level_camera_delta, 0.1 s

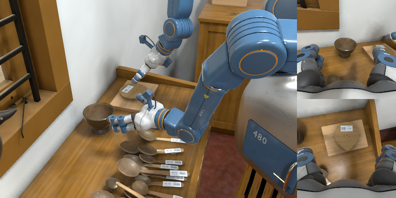R -3 516 983, -43 83 35, 55 -7 83, 115, tips 0 -82 109, 15 81 111, -15 80 111. L -64 536 756, -81 16 57, 55 -13 82, 112, tips 0 68 116, 15 -67 117, -15 -66 118. Camera 1448, 0 55 84, 100 1 0

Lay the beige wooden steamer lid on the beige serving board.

R500500500t500500500i500500500m500500500 L511485492500500500499i500500500m500500500
